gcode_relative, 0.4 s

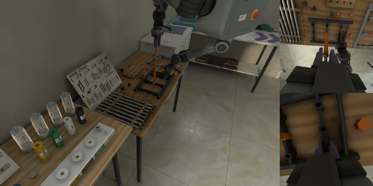R 454 -51 20, 27 16 -95, 51 -86 0, 25. L 437 89 364, 0 0 -100, 40 -92 0, 25. Base. Camera -514 846 862, 66 -42 -62, -54 -84 0

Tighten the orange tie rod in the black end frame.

T1 G91 G1 X0.0 Y0.0 Z0.0 A0.0 B0.0 C0.0 S0.0
T2 G91 G1 X-0.3 Y-0.6 Z-0.6 A-0.1 B0.0 C30.2 S29.9
